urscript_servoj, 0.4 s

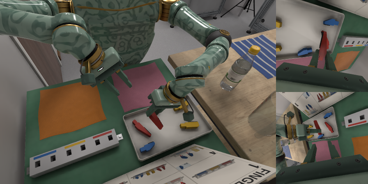R joints 134 36 -105 104 137 -65 75, 525 -46 210, 18 52 -84, 14 -86 -50, 38. L joints 101 26 -80 82 133 -98 90, 569 55 91, -7 -39 -92, 9 -92 38, 21. Torso joints 222. Base. Camera 835 -77 595, -59 16 -80, 21 98 4
servoj([2.3442, 0.6241, -1.8318, 1.8080, 2.3953, -1.1351, 1.3062]) # right
rq_move(167) # right
servoj([1.7566, 0.4549, -1.3899, 1.4266, 2.3164, -1.7188, 1.5694]) # left
rq_move(207) # left
set_torso([0.222])
set_base([0.000, 0.000, 0.0000])

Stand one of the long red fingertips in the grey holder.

servoj([2.3425, 0.6256, -1.8305, 1.8077, 2.3965, -1.1342, 1.3037]) # right
servoj([1.6006, 0.5274, -1.1613, 1.6549, 2.1603, -1.6336, 0.9553]) # left
rq_move(254) # left
